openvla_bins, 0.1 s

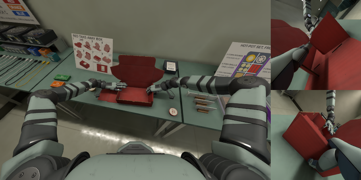R 122 36 699, -19 55 81, -97 -23 -7, 20, tips 12 27 102, 16 60 105, 4 61 105, -10 61 102. L -135 9 738, 47 47 75, -88 35 33, 24, tips 46 -87 62, 22 -120 81, 4 -129 85, -15 -121 83. Base. Head 0 54. Camera 1431, 0 -59 -81

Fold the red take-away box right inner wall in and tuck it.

128 128 128 126 135 124 18 128 128 128 128 128 128 128 128 128 128 128 128 128 128 128 128 128 128 78 128 128 128 128 128 128 128 128 128 128 128 127 128 128 128 128 128
